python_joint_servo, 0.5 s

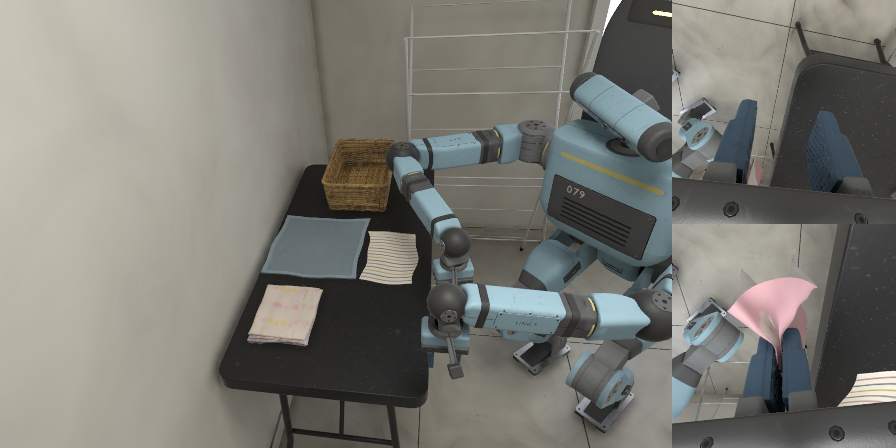R joints 91 31 -94 102 -90 86 14, 568 -115 829, 0 0 -100, 84 -54 0, 4. L joints 89 5 -76 46 80 -99 -96, 788 70 912, 0 0 -100, 71 -70 0, 41. Torso joints 112. Camera 1287 515 1783, -41 -69 -60, -82 57 -9
right.servo_j([1.580, 0.545, -1.647, 1.783, -1.577, 1.503, 0.236])
right.gripper.move(0.004)
left.servo_j([1.553, 0.093, -1.330, 0.795, 1.391, -1.732, -1.667])
left.gripper.move(0.041)
torso.move(0.112)

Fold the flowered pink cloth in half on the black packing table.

right.servo_j([1.540, 0.576, -1.698, 1.703, -1.615, 1.434, 0.344])
right.gripper.move(0.006)
left.servo_j([1.558, 0.092, -1.329, 0.792, 1.392, -1.737, -1.668])
torso.move(0.109)
